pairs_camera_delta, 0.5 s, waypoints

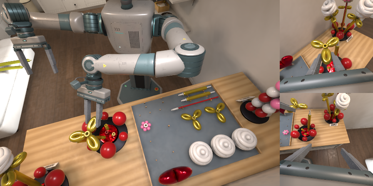R -502 -112 675, 6 87 48, -100 4 4, 128. L -208 131 582, -15 93 35, -93 -24 26, 42. Base. Camera 882, -6 -52 -85

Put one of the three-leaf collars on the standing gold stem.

R: position x=+0 y=+0 z=+0 rotation rx=+0.2 ry=+0.1 rz=-0.1 | L: position x=-103 y=+26 z=+0 rotation rx=-0.2 ry=-1.9 rz=-4.9 grip=-3 | base forward=+0 left=+0 turn_left=+0.0
